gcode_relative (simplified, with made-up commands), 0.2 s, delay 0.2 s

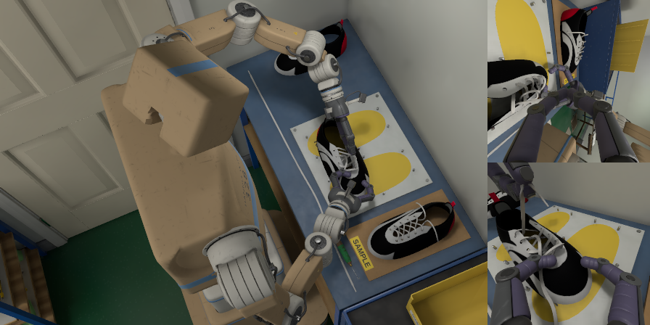R 421 -4 49, 66 59 -46, 61 -78 -13, 34, tips 0 -26 130, 0 25 131. L 420 42 149, -4 -85 -52, -1 -52 86, 0, tips 0 4 147, 0 -7 149. Base. Camera 51 -580 1660, 5 43 -90, 92 -37 -12

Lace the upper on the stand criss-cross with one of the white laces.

T1 G91 G1 X0.0 Y0.0 Z0.0 A0.0 B0.0 C0.0 S34.7
T2 G91 G1 X-0.7 Y0.5 Z-0.9
